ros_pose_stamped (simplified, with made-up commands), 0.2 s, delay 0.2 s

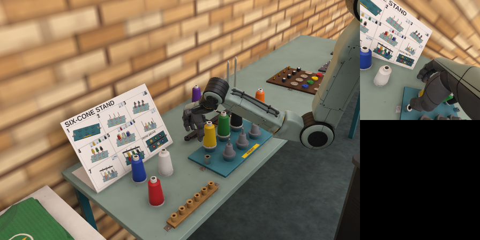R 434 355 991, 3 0 -100, 100 6 3, 62, tips 20 16 149, 31 96 150, 8 97 150, -14 48 79. Base. Camera -510 750 1667, 81 -29 -52, -37 -93 -7
pose: {position: {x: 0.4336, y: 0.3552, z: 0.9913}, orientation: {x: 0.687, y: 0.727, z: 0.012, w: 0.013}}
gripper: {position: 0.0618}
thumb: {thumb_x: 0.0196, thumb_y: 0.0155, thumb_z: 0.1486}
index: {index_x: 0.0309, index_y: 0.0962, index_z: 0.1504}
middle: {middle_x: 0.0083, middle_y: 0.0965, middle_z: 0.1500}
ring: {ring_x: -0.0137, ring_y: 0.0481, ring_z: 0.0794}
base: {forward: 0.0000, left: 0.0000, turn_left: 0.000}

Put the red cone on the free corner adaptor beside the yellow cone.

pose: {position: {x: 0.3853, y: 0.4421, z: 0.9824}, orientation: {x: 0.726, y: 0.687, z: 0.008, w: 0.011}}
gripper: {position: 0.0621}
thumb: {thumb_x: 0.0198, thumb_y: 0.0159, thumb_z: 0.1486}
index: {index_x: 0.0309, index_y: 0.0961, index_z: 0.1504}
middle: {middle_x: 0.0083, middle_y: 0.0966, middle_z: 0.1499}
ring: {ring_x: -0.0137, ring_y: 0.0480, ring_z: 0.0789}
base: {forward: -0.0001, left: 0.0000, turn_left: 0.000}
